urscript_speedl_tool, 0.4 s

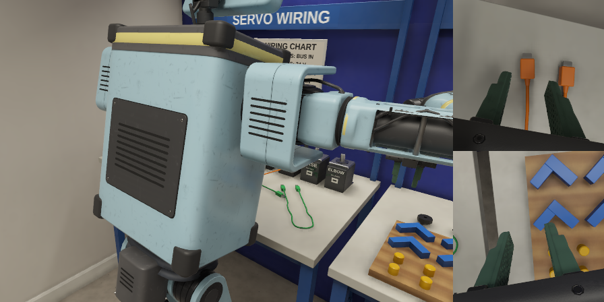R 490 344 748, 16 95 26, 85 1 -53, 36. L -413 491 1505, -38 87 33, 66 0 75, 39. Base. Camera 566, 1 34 94, 100 -2 0

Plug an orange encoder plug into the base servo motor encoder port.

speedl(in_tool([0.000, 0.000, 0.000, 0.00, 0.00, 0.00]), a=5) # right
rq_move(171) # right
speedl(in_tool([-0.011, -0.004, 0.044, 0.00, 0.00, 0.00]), a=5) # left
rq_move(165) # left
set_base([0.000, 0.000, 0.000])
